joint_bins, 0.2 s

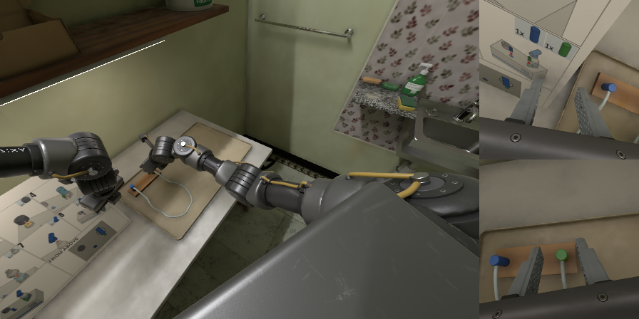R joints 44 -6 -28 56 -29 -50 26, 721 35 72, 55 38 -74, 57 -82 0, 42. L joints 98 8 -128 92 -67 -14 -146, 593 187 115, 33 28 -90, 64 -77 0, 43. Torso joints 792. Base. Head -31 50. Camera 116 -39 684, 55 -33 -77, -51 -86 0

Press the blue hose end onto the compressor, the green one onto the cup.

128 128 128 128 128 128 128 98 128 128 128 128 128 128 128 99 128 128 128 128 128 128
